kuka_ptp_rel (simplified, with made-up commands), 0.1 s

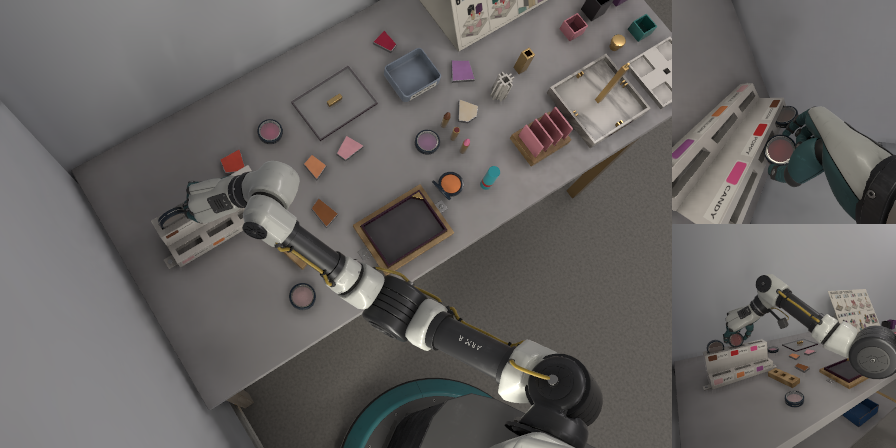R joints 61 7 67 23 -73 -73, 754 -265 129, 55 -32 -77, 51 86 0, 32, tips 16 15 124, 15 79 125, 6 45 63, -10 43 56, -22 41 51. Torso joints 267. Base. Camera 353 47 1485, 10 -27 -96, -90 -44 3

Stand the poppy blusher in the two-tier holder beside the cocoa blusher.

PTP_REL {A1 -2.26, A2 -0.39, A3 2.46, A4 -0.86, A5 2.12, A6 -1.31}
GRIP(16.8)
